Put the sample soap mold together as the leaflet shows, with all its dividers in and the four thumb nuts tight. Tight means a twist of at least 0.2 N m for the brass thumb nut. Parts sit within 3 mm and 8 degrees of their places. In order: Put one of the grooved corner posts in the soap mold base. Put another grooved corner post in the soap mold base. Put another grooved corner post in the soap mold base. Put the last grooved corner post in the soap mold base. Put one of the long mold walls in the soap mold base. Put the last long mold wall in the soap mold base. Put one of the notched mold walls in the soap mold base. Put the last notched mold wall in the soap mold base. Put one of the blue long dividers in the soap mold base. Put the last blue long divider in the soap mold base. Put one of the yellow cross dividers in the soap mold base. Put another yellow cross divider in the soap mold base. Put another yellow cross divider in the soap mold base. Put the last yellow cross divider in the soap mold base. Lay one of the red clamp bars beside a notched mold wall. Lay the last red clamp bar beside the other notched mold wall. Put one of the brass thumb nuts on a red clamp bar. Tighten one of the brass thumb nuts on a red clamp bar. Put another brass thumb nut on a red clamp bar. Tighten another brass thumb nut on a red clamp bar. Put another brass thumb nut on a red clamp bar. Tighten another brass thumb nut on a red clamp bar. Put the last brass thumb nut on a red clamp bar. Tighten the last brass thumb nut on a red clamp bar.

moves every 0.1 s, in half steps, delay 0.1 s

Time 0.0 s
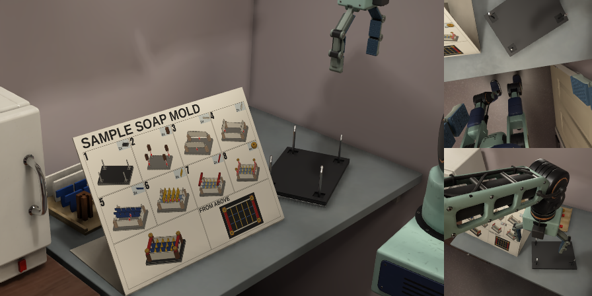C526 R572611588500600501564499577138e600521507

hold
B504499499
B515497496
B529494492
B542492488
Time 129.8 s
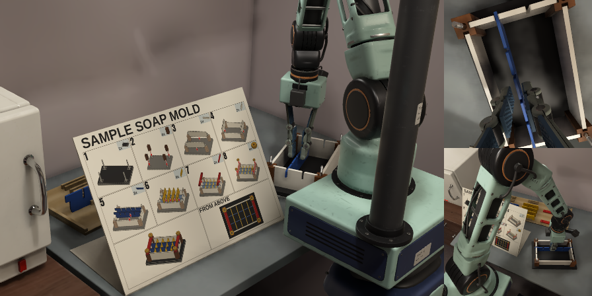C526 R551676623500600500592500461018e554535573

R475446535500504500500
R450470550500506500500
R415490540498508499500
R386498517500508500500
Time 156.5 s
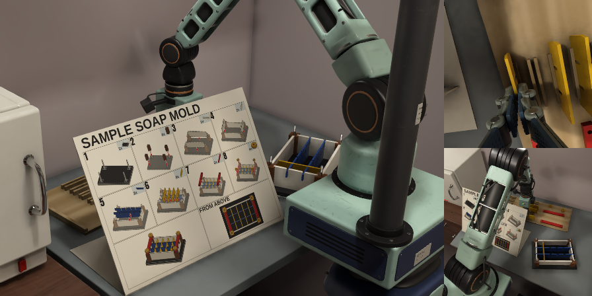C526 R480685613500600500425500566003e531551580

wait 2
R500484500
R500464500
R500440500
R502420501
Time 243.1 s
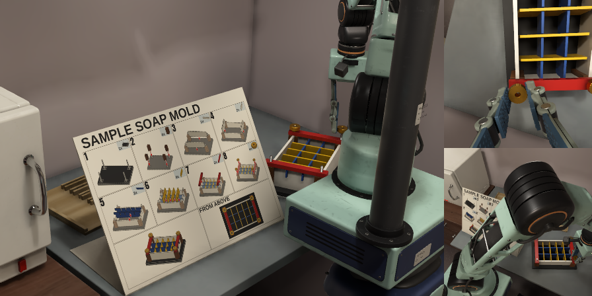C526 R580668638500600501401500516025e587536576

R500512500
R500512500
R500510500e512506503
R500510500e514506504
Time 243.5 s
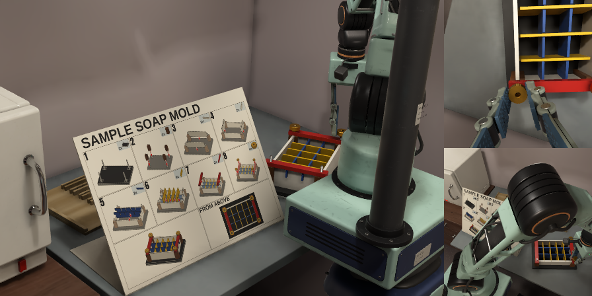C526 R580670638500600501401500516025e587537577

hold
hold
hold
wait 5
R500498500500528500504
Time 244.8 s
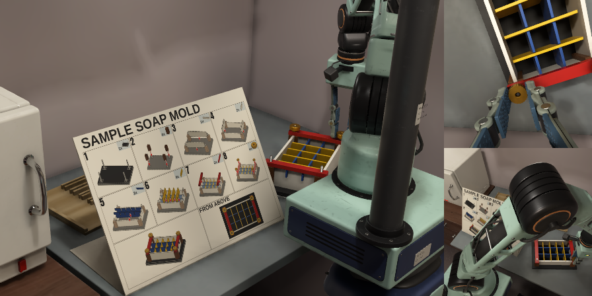C526 R580671638500600500415500553025e585538578

R500498500500608500500
R501498498500608500500
R501498498500608500500
R501498498500608500500
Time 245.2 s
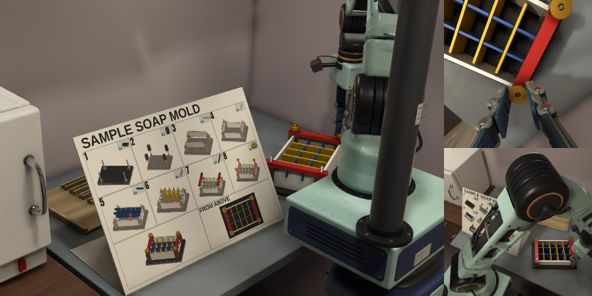C526 R580671638500600501480499598025e579537578

R501498498500608500500
R501498498500606500500
R501498498498606499500
R501498498498608499500
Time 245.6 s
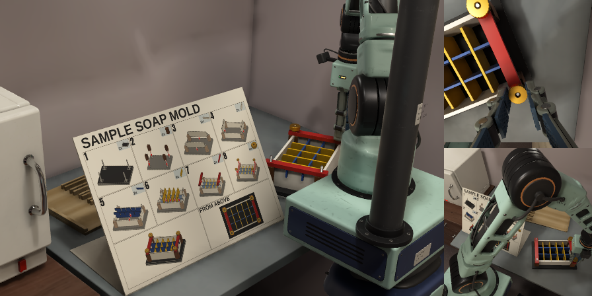C526 R580671638499600501559500581025e572537578

R499498497500608500500
R499498497500608500500
R498498499498606499500
R498498499498606499500
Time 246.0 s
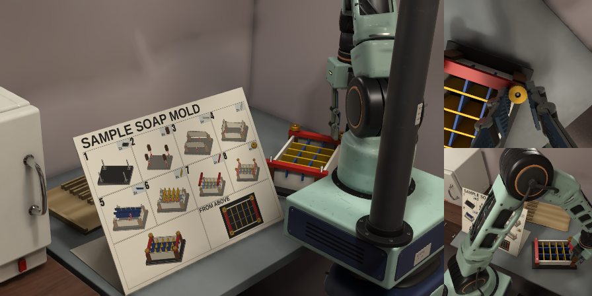C526 R580671638500600501599500511025e564538579

R498498499500608500500
R498498499500608500500
R498498499500608500500e456514504
R500498500500608500500
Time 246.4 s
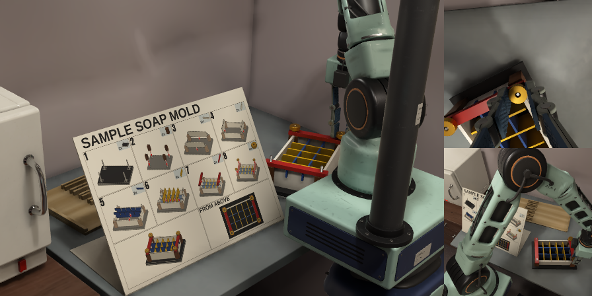C526 R580672638500600500576500435025e556540580

R500498500500608500500
R499498502500606500500
R499498502500608500500
R499498502500608500500
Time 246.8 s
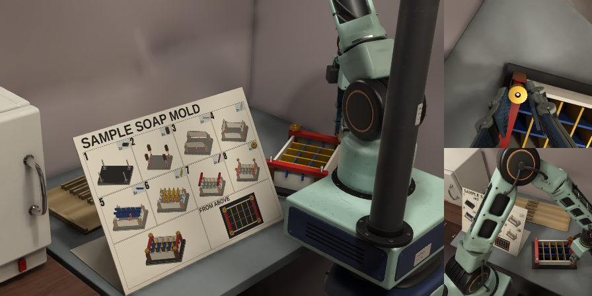C526 R580672638500600500504500400025e547543581

R499498502500608500500
R499498502501608498500
R499498502501606498500
R501498503500606500500
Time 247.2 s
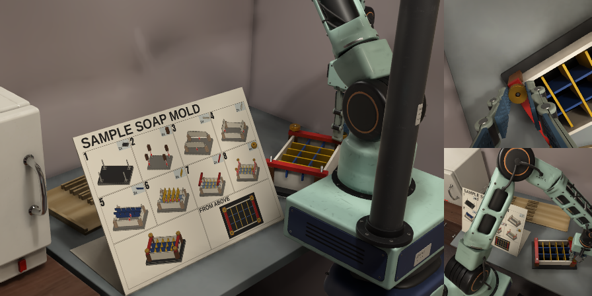C526 R580672638500600500428500430025e539548581

R502498501500608500500
R502498501500608500500e458534505
R502498501500606500500
R502498501500590500500
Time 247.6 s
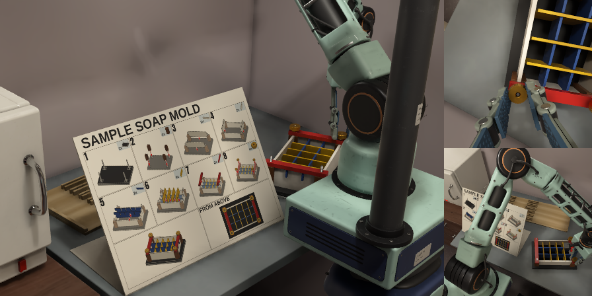C526 R580672638500600500400500505025e531554583

R502498501500568500515
R502498501500538500508
hold
hold
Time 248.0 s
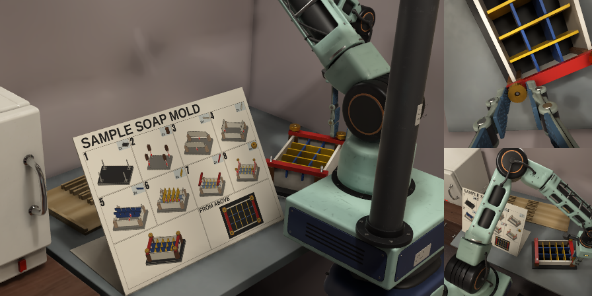C526 R580671638500600501416499554033e526559583

hold
hold
R499500497498474499500
R499500497498444499500
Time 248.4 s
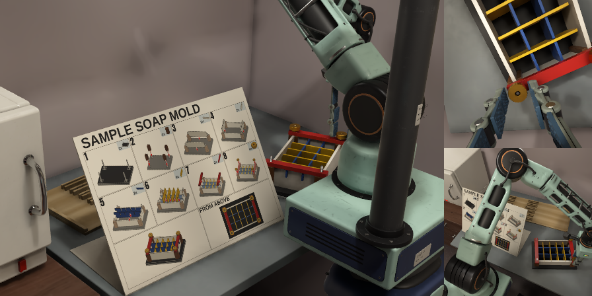C526 R580672638500600500415500552033e526559583

R498500499500418500500
R500500500500402500500
R500500500500396500500
R500500500500394500500
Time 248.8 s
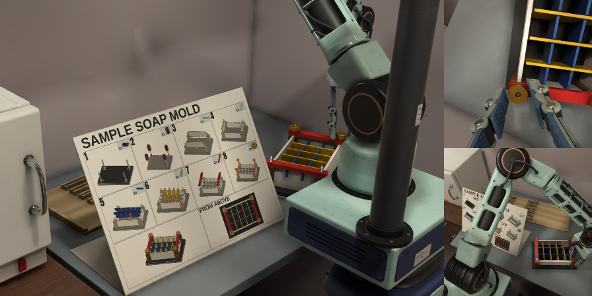C526 R580672638500600500401500489033e531554582

R500500500500394500500e531474495
R500500500500396500500
R500500500500396500500
R501498498500396500500
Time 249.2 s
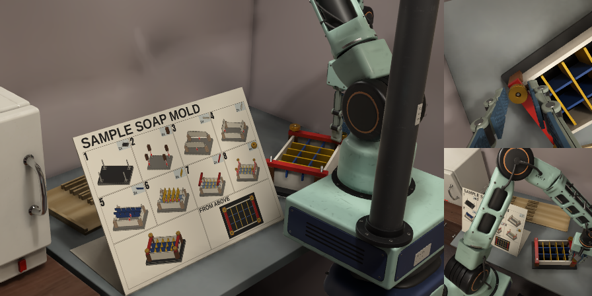C526 R580672638500600500440500420033e539548582

R500498500500396500500
R500500500500394500500
R500500500499394502500
R500500500499394502500
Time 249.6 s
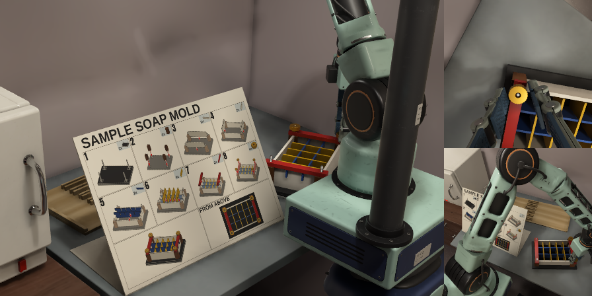C526 R580672638501600500516500401033e548543580

R500498500500396500500
R500500500500396500500
R498500499500396500500
R500500500500396500500
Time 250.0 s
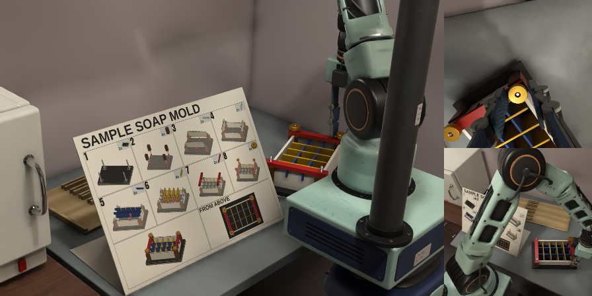C526 R580672638500600500582500443033e556540580

R500500500500394500500
R500500500500394500500
R500500500500394500500
R500500500500398500500
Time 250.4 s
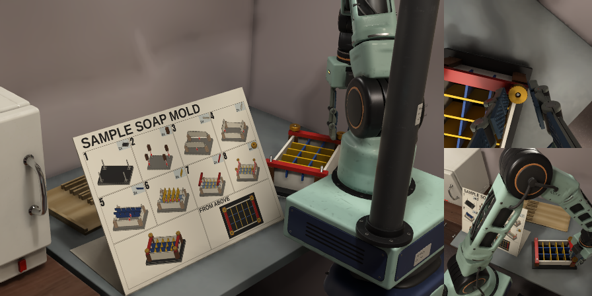C526 R580671638500600501598499521033e564538579

R500500500500414500500
R500500500500434500488
R500500500500464500500
R500500500500488500500
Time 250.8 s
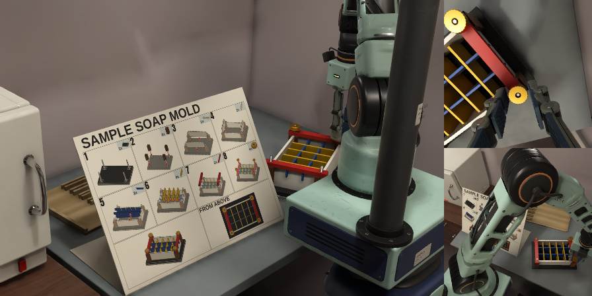C526 R580671638500600501570499572027e570537578

R500500500500498500492
hold
hold
R500500500499528502504e486502502
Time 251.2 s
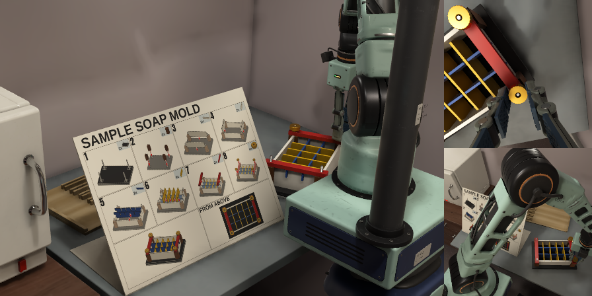C526 R580671638500600501568499573025e570537578

R500500500499558502500
R500500500498580499500
R500500500498596499500
R500500500500604500500
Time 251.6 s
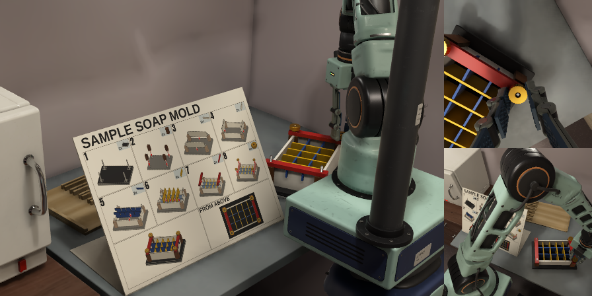C526 R580672638500600500594500534025e566538579

R500500500501606498500
R500500500500604500500
R500498500500604500500
R500498500500606500500
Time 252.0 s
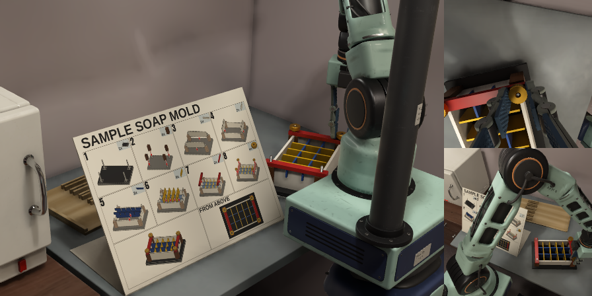C526 R580672638500600500589501455025e559539580

R500498500500606500500
R500498500500604500500
R500498500498606499500
R500498500499606497500
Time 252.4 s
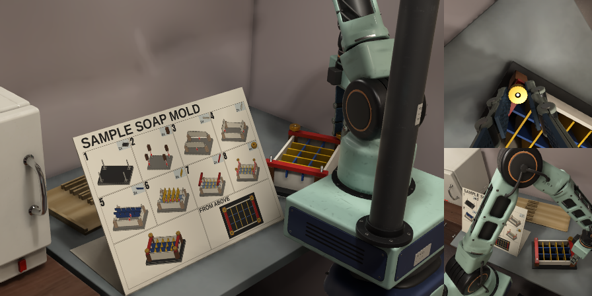C526 R580672638499600500529501404025e552542580

R500498500501604498500
R500498500500606500500
R500498500500606500500
R500498500500606500500
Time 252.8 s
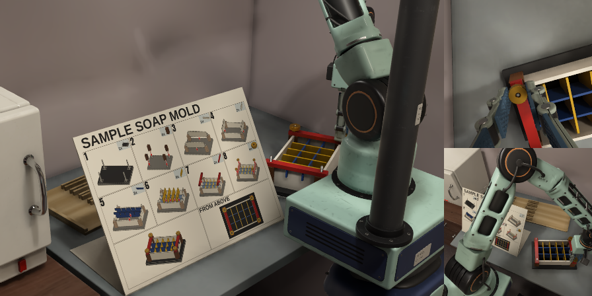C526 R580672638499600500451500413025e543545581

R500498500500606500500e454530505
R500498500499604497500
R500498500499604497500
R500498500500606500500
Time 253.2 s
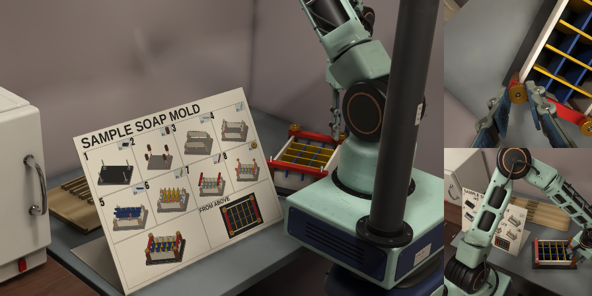C526 R580672638500600500403500476025e534552582

R500498500500602500500
R500498500500588500500
R500498500500566500514
R500498500500536500508
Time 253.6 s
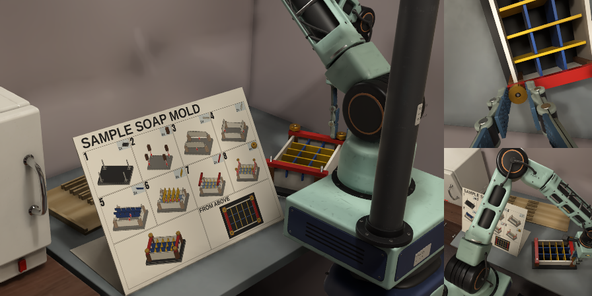C526 R580672638500600500411500545025e527558583

R500498500500512500500
hold
hold
hold
R500500500500472500500
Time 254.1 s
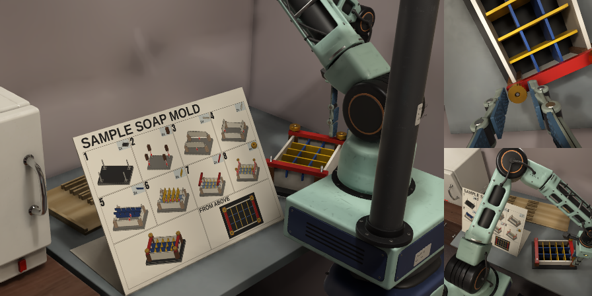C526 R580672638500600500416500554033e526559583

R500500500500442500500
R501500498500420500500
R501500498500404500500
R500500500500394500500
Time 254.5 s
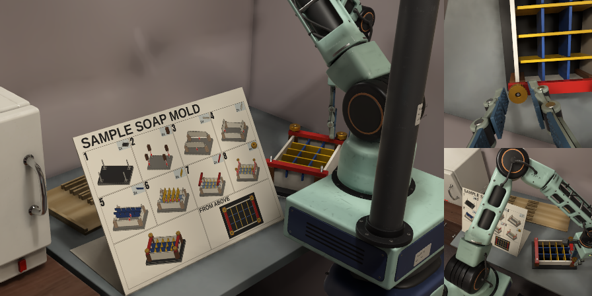C526 R580672638500600500400500509033e529555583

R500500500500396500500e529476496
R500498500500396500500
R500498500500394500500
R500500500500394500500
